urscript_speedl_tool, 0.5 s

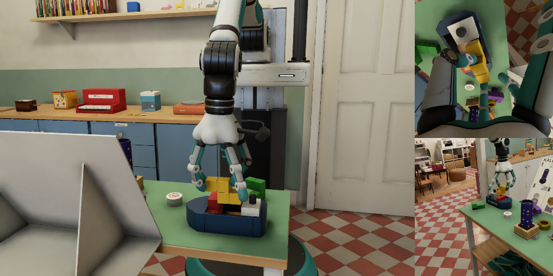R 15 260 672, -5 100 1, -100 -5 -8, 55, tips 0 -35 145, 113 -36 129, 23 32 146, -19 26 149, -113 -36 129. Camera 379, -1 24 97, 100 2 0

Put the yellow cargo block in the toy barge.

speedl(in_tool([0.000, -0.002, 0.054, -0.01, -0.01, 0.00]), a=5)
rq_move(191)
set_thumb([0.000, 0.000, 0.000])
set_index([0.000, 0.000, 0.000])
set_middle([0.000, 0.000, 0.000])
set_ring([0.000, 0.000, 0.000])
set_little([0.000, 0.000, 0.000])
